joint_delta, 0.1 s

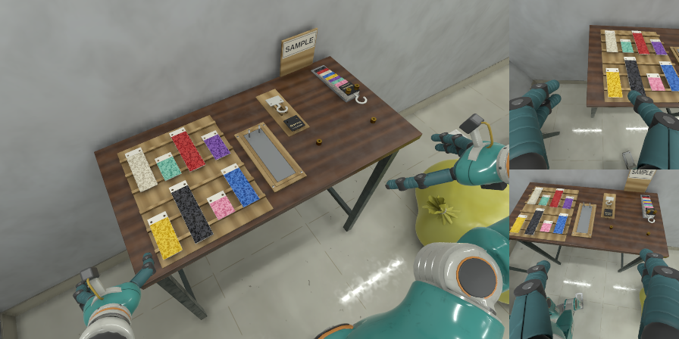R joints 126 142 -30 143 -51 100 -40, 218 -357 331, 67 -15 -73, -18 -98 4, 126, tips 0 -75 146, 12 74 147, -12 74 147. L joints 77 63 -24 123 -119 87 -46, 558 155 206, 70 -28 -65, -37 -93 0, 100, tips 0 59 145, 12 -58 147, -12 -58 147. Torso joints 428. Base. Camera 232 95 811, 38 -41 -83, -76 -65 -3

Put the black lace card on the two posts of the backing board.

R501501497500499500498500 L501499499499500501500501t500500500i500500500m500500500 B551475467
